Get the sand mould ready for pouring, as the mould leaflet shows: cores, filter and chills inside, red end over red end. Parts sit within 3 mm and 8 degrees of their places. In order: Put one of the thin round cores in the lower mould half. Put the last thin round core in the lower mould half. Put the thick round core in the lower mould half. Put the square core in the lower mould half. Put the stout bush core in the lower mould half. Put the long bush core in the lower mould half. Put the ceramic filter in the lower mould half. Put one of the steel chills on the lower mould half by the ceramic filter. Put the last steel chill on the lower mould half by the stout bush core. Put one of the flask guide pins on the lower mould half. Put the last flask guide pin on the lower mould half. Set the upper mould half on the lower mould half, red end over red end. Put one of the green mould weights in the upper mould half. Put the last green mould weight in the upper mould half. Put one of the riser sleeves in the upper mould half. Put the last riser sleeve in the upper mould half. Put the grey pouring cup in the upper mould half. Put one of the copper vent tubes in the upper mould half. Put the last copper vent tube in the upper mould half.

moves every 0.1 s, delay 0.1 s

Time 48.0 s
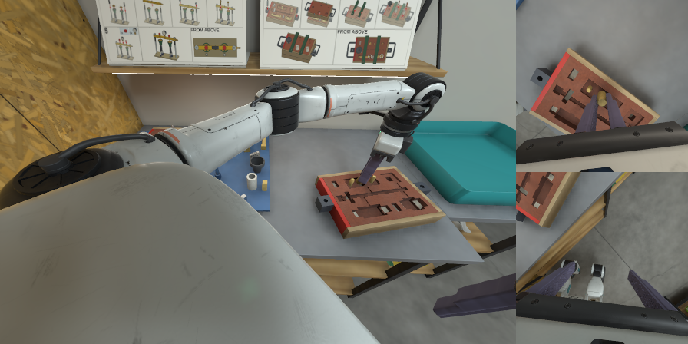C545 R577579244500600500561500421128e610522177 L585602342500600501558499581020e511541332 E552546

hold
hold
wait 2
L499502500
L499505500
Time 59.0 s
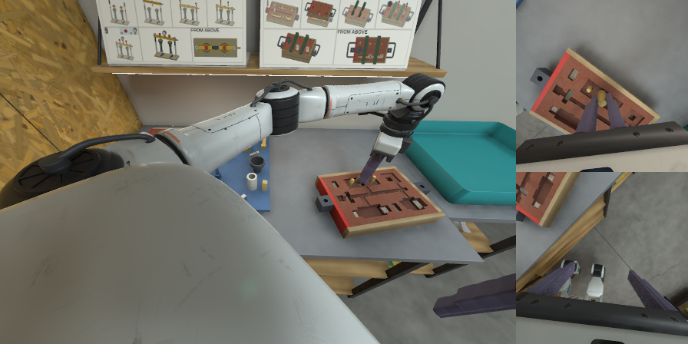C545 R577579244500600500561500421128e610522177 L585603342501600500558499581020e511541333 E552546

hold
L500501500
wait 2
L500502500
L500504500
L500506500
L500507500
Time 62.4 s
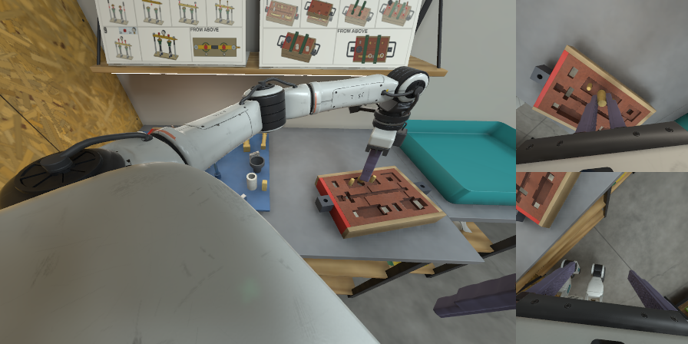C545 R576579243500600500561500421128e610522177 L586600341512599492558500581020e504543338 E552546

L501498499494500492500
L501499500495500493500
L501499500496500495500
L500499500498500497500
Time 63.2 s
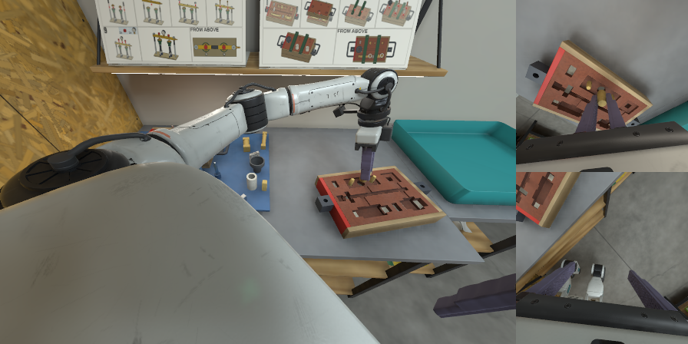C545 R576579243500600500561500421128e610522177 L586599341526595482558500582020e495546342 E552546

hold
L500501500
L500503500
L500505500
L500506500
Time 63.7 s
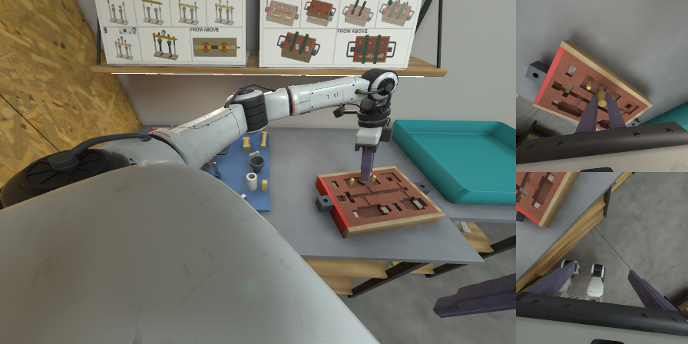C545 R576579243500600500561500421128e610522177 L586600341526595482558500581020e495547342 E552546

L500505500
L500504500
L500503500
L500503500
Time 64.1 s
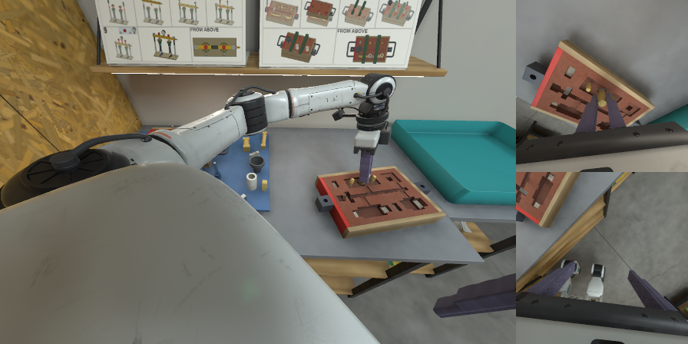C545 R576579243500600500561500421128e610522177 L586602341526595482558500581020e495548342 E552546

L500502500
L500502500
L500503500
L500503500
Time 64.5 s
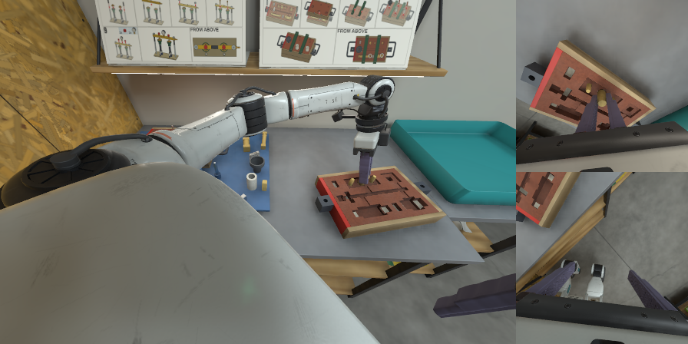C545 R576579243500600500561500421128e610522177 L586603341526595482558500581020e495548342 E552546

L500503500
L500503500
L500503500
hold
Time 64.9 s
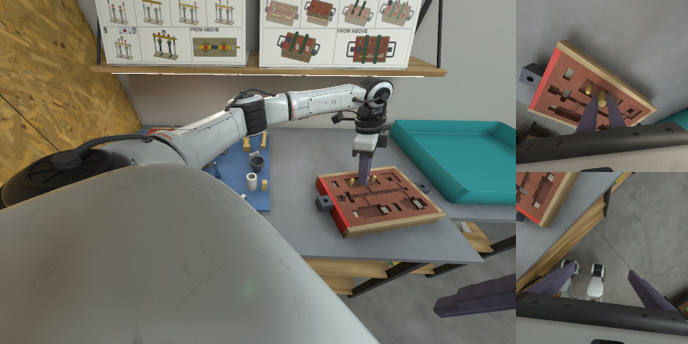C545 R576579243500600500561500421128e610522177 L586604341526595482558500581020e495549342 E552546

hold
hold
L500500500500500500510
hold
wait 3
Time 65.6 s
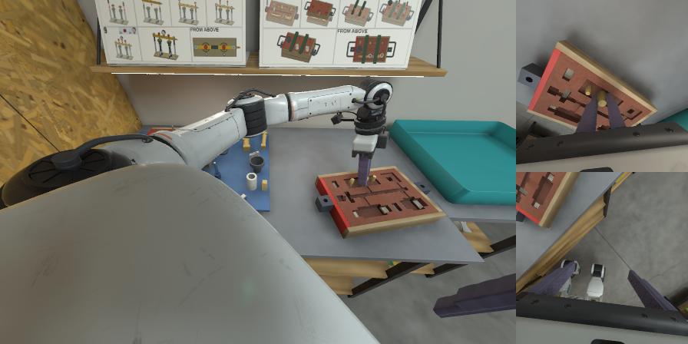C545 R576579243500600500561500421128e610522177 L586605341526595482558500581022e495549342 E552546

hold
L500496500
L500488500
L497481499500503501500
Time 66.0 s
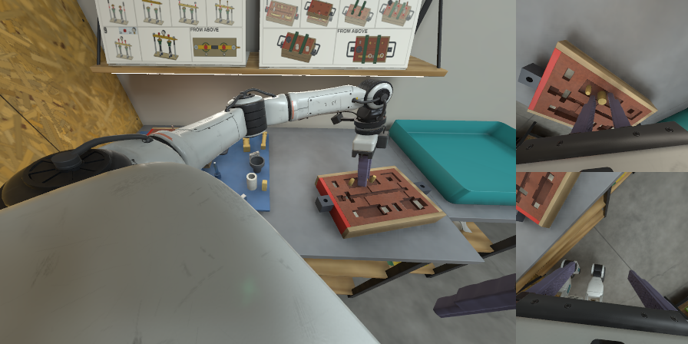C545 R576579243500600500561500421128e610522177 L586604341526595482558500581030e495549342 E552546

L491478499501508502500
L483481499503515503500
L473487500505523505500
L468493500506528505496
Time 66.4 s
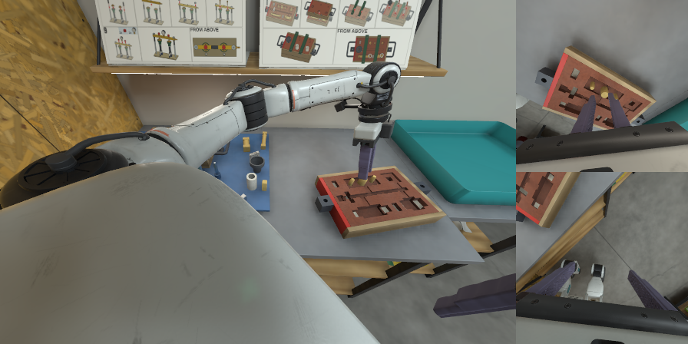C545 R576579243500600500561500421128e610522177 L582596341521596481568500574030e494544343 E552546

L466497500506529505500
L466499501507529505500
L467500501508529504500
L468500501508529503500
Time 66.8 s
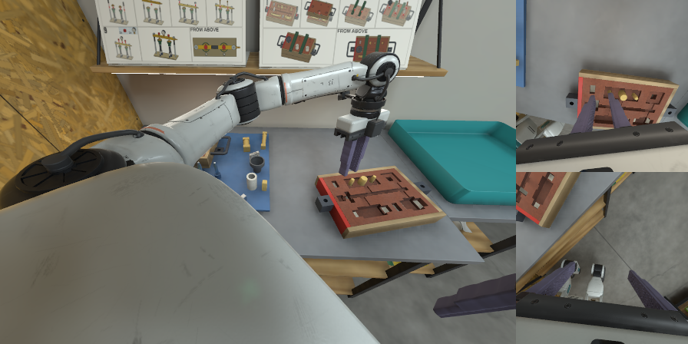C545 R576579243500600500561500421128e610522177 L568594341507599485592500539030e490542345 E552546

L468501502507529502500
L469501502507529501500
L469501501508529500500
L469500501508529499500
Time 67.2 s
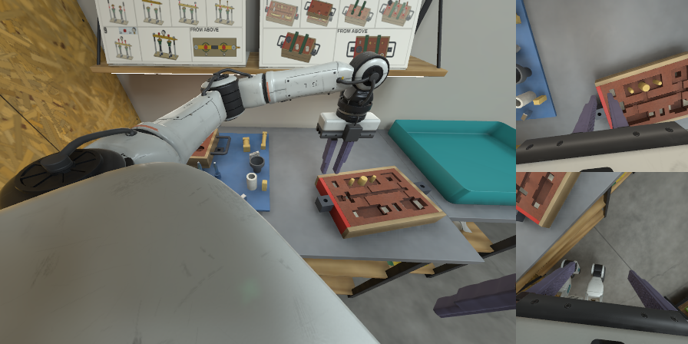C545 R576579243500600500561500421128e610522177 L554594342500600496600500495026e480541348 E552546

L470500502507528498500
L471500502507528497500
L471500501507529497500
L472500500506529496500
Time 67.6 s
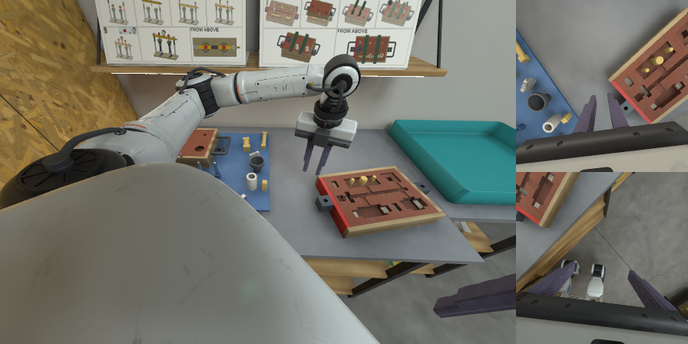C545 R576579243500600500561500421128e610522176 L540594342505600508588500453026e465541351 E552546

L472500500505529495500
L472500500505529494500
L472500499505529494500
L473500498504529493500
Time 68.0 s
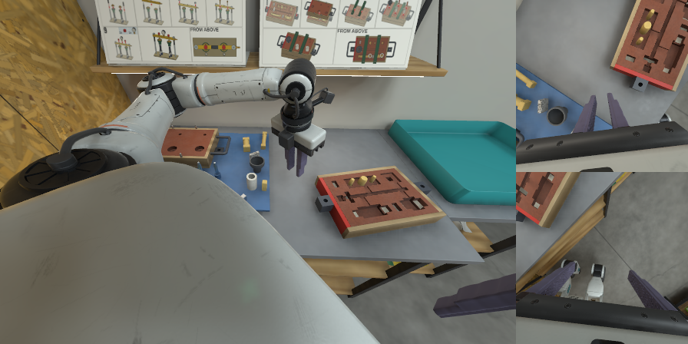C545 R576579243500600500561500421128e610522176 L528594342517598513559500420026e444541349 E552546

L473499498502529493500
L472499498501529493500
L473500497501528492500
L477500497501524493500
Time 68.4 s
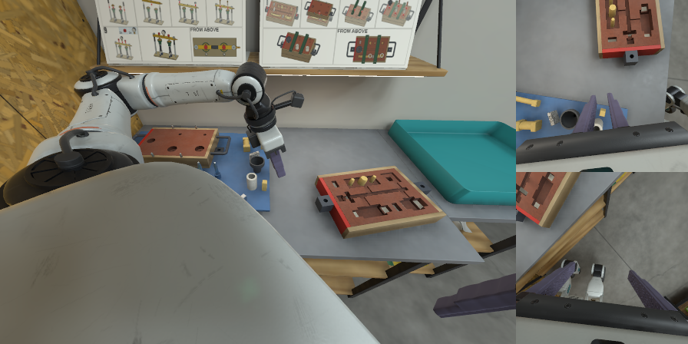C545 R576579243500600500561500421128e610522176 L516594342532594506519500402026e419537340 E552546

L483500498500518495500
L490500499500512497500
hold
hold
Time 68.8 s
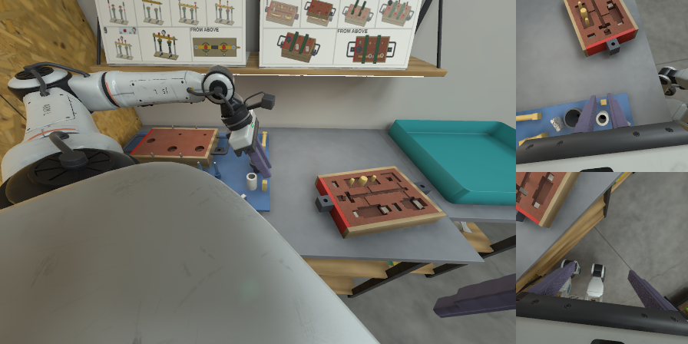C545 R576579243500600500561500421128e610522177 L508594341541591497491500400026e407533330 E552546

hold
hold
L499500500
hold
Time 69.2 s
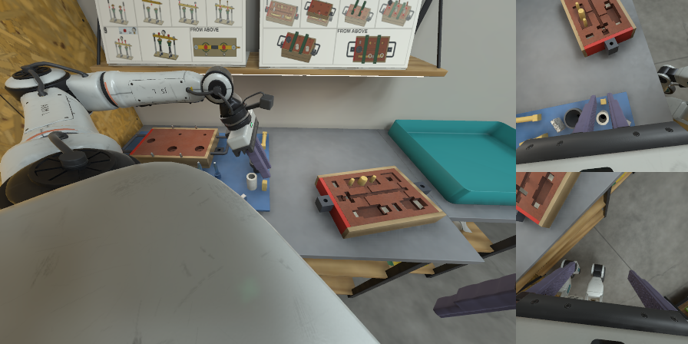C545 R576579243500600500561500421128e610522177 L508594341541591496490500400026e407533330 E552546

hold
hold
L500508500
L499516500499501500500
L499524500
